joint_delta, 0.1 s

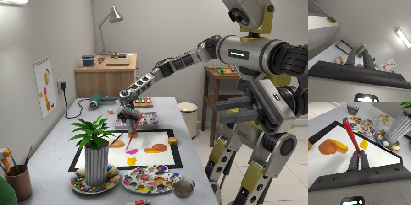R joints 50 48 -71 68 -44 57 51, 501 -182 80, 12 85 -51, 87 15 47, 8. L joints 109 101 -110 117 -101 5 -144, 497 396 386, 96 -28 -10, -20 -86 47, 22. Torso joints 424. Base. Camera 812 762 572, -38 -86 -34, -91 40 0

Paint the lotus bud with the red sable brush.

R477539503554505481499492 B500500500
